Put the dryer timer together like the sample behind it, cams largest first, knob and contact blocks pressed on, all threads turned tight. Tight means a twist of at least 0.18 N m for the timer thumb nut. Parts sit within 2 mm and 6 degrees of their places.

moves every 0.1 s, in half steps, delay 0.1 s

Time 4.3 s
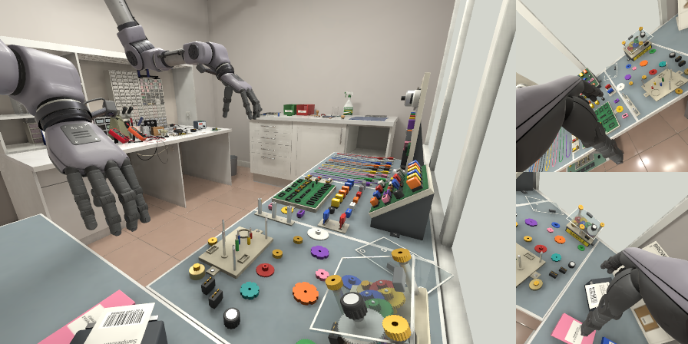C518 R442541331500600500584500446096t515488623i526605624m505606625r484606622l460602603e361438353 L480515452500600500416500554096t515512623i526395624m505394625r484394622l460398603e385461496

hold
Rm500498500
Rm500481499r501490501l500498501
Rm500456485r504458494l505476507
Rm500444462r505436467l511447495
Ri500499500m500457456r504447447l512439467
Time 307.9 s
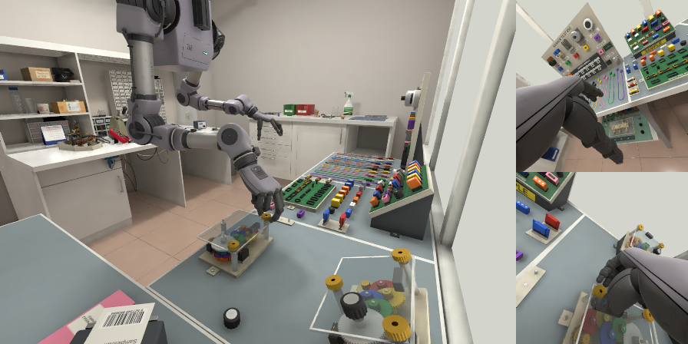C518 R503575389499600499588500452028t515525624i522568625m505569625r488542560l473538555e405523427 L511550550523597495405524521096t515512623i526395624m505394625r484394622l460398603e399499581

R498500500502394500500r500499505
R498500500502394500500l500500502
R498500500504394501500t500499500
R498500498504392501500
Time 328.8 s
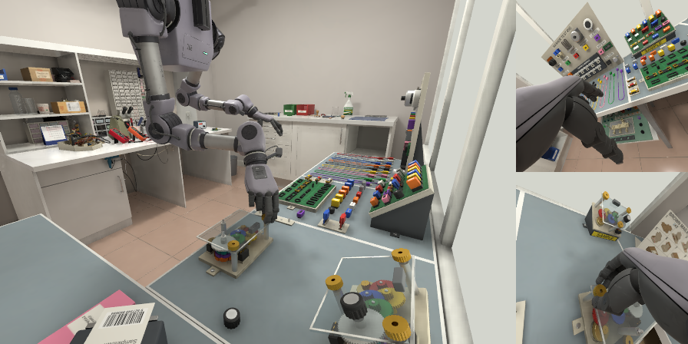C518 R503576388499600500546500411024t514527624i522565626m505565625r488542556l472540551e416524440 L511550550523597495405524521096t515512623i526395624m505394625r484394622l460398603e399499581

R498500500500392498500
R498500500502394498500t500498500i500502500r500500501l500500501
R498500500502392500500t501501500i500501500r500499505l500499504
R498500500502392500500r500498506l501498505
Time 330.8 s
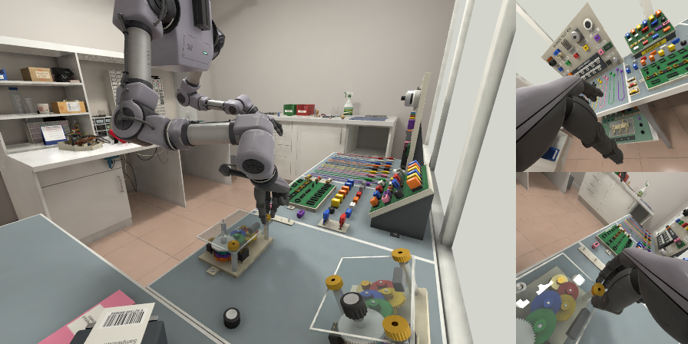C518 R502576388500600500547500588021t514528625i522565626m505564626r489540566l473538559e420516394 L511550550523597495405524521096t515512623i526395624m505394625r484394622l460398603e399499581

R500500500500564500500t501508498i500494498m500496498
R500500500500560498500t503524492i499487495m500490495r500501498l500500498
R500500500500554498500t505537484i498480492m500484491r500500497
R500500500500550498500t505538482i498479492m500483491l500500497
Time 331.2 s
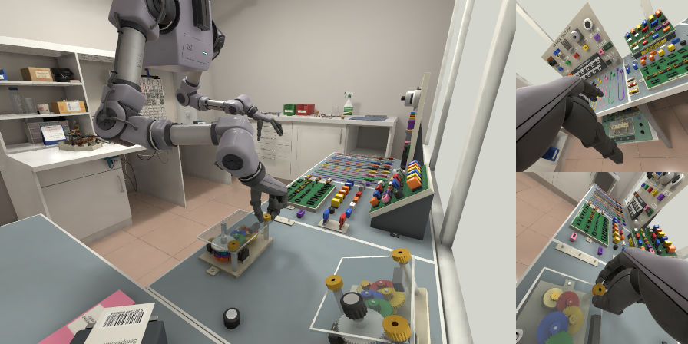C518 R502576388500600500580500560017t514530624i522563625m505562625r489540564l473538558e409516397 L511550550523597495405524521096t515512623i526395624m505394625r484394622l460398603e399499581

R502500502500546500500t505529488i499484494m500487494r500500497
R502498502500544500500t505528489r500500497l500500498
R502498502500544500500t506530488i499483494l500500498
R502500502500542498500t506534485i498481493m500485493r500500497l500500498
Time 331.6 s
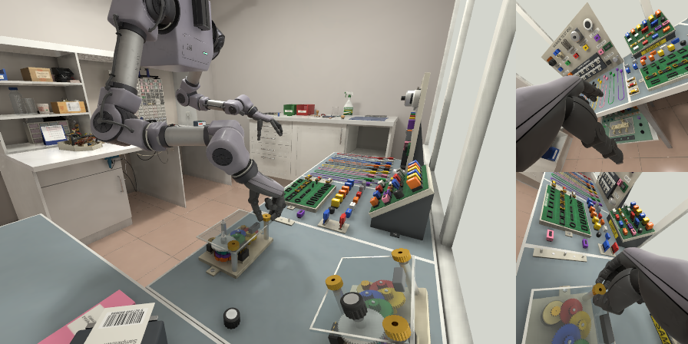C518 R502576388500600500596500529017t514530624i522563625m505562625r489540561l473538555e404518404 L511550550523597495405524521096t515512623i526395624m505394625r484394622l460398603e399499581

R502500500500544498500t507538482i498479492m500483492l500500498
R502498502500544500500t507539480i498478491m500482491r500501497l500501498
R502500502498544500500l500501498
R502500500498542500500r500501498l500501498
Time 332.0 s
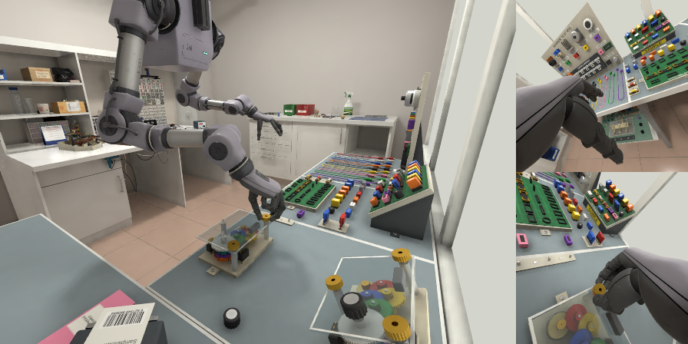C518 R502576388500600501600500501016t513531624i522562625m505562625r488541558l473538553e402520411 L511550550523597495405524521096t515512623i526395624m505394625r484394622l460398603e399499581

R502498502500538500500
R504498499500524500500
Rr500502499l500501499
hold
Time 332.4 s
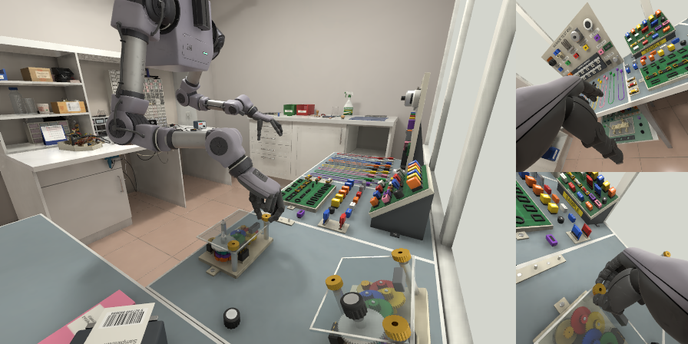C518 R502576389500600500598500478016t513531624i522562625m505562625r488542556l472539552e403521420 L511550550523597495405524521096t515512623i526395624m505394625r484394622l460398603e399499581

hold
R504500499500524500500
R504500499500546500500
R504498501498554500500
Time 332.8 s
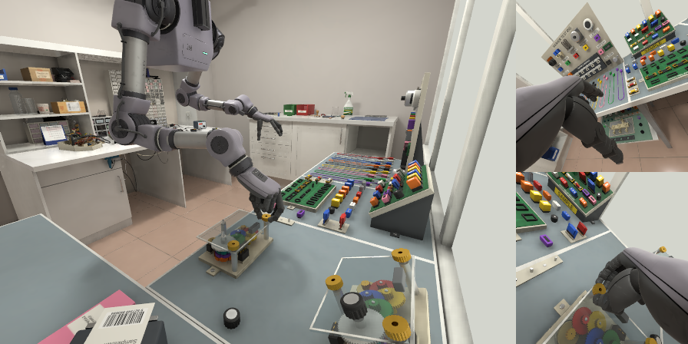C518 R502576389501600500592500462016t513531624i522562625m505562625r488543556l472540551e404522425 L511550550523597495405524521096t515512623i526395624m505394625r484394622l460398603e399499581

R504498499498554502500
R504498499500550500500
R504498499500546500500t509539481
R504498499500546500500
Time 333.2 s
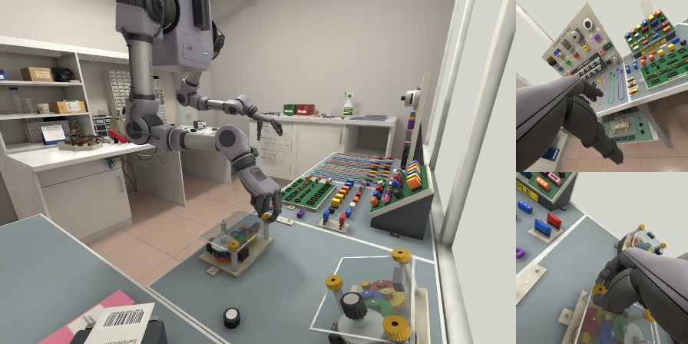C518 R502576389500600500572500431016t514531624i522562625m505562625r488543556l472540551e409523435 L511550550523597495405524521096t515512623i526395624m505394625r484394622l460398603e399499581

R504498499500544502500
R504500499500544502500
R504498499498546500500
R504498501498544500500
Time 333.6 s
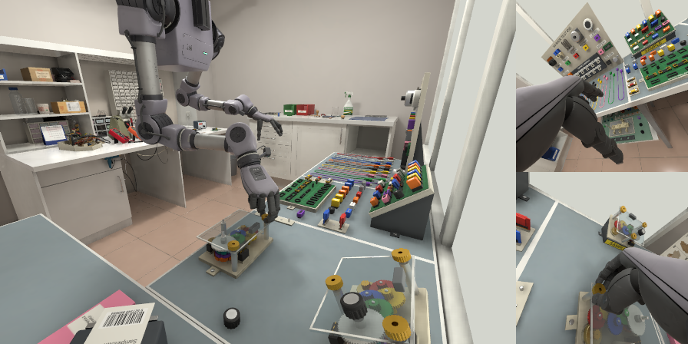C518 R502576388500600500545500411016t515531624i522563625m505561625r488543556l472540551e415523440 L511550550523597495405524521096t515512623i526395624m505394625r484394622l460398603e399499581

R504500499500544500500
R504498499500544500500
R504498499500540502500
R506498499500524502500
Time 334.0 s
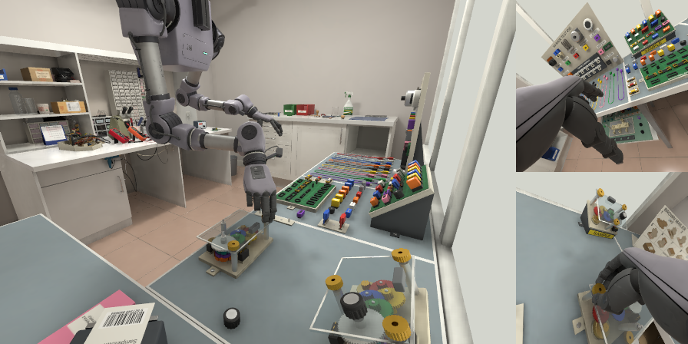C518 R502576388500600500515500401016t515531624i522563625m505561625r488543556l472540551e422523442 L511550550523597495405524521096t515512623i526395624m505394625r484394622l460398603e399499581

hold
R504498499500502500500
hold
hold
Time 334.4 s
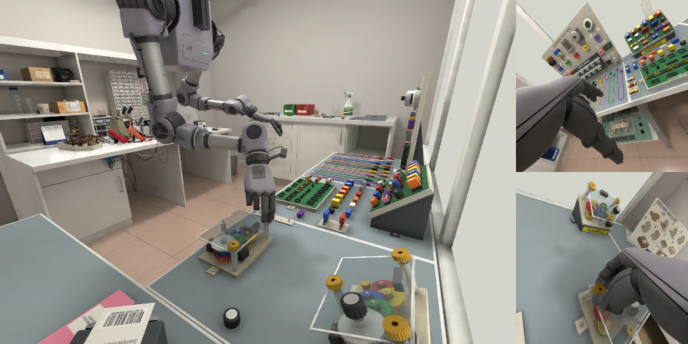C518 R502576388500600500511500401016t515531624i522562625m505561625r488543556l472540551e423523442 L511550550523597495405524521096t515512623i526395624m505394625r484394622l460398603e399499581

R504498499500520500500
R504498499500540500500
R506498499500548502500
R504498499502548502500
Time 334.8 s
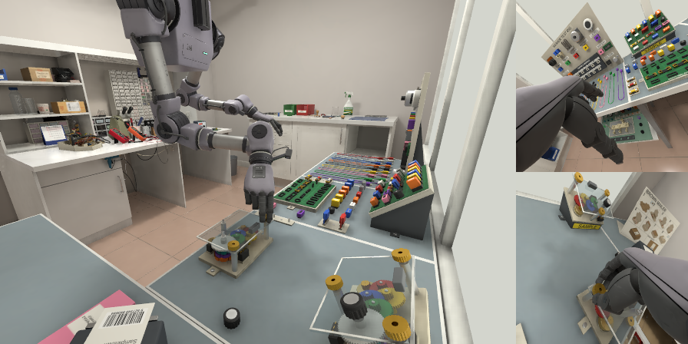C518 R502576388500600499488499401016t515531624i522562625m505561625r488543556l472540551e429523442 L511550550523597495405524521096t515512623i526395624m505394625r484394622l460398603e399499581

R504498499502546500500
R504498498500542500500
R504498499500542502500
R504498499500542502500
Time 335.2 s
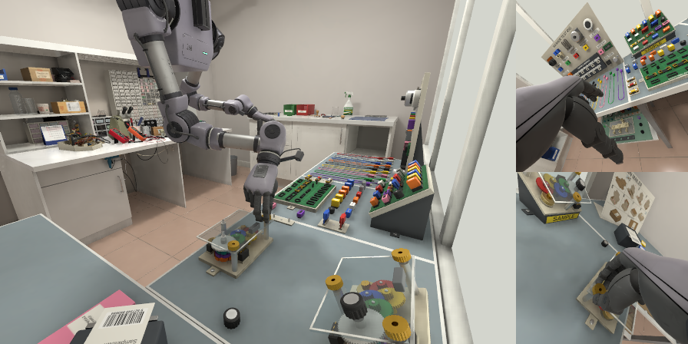C518 R503576388500600500457500410016t514531624i522563625m505562625r488543556l472540551e437522440 L511550550523597495405524521096t515512623i526395624m505394625r484394622l460398603e399499581

R504498498500542500500
R504498498502542500500
R504498498502540502500
R502498498502542502500
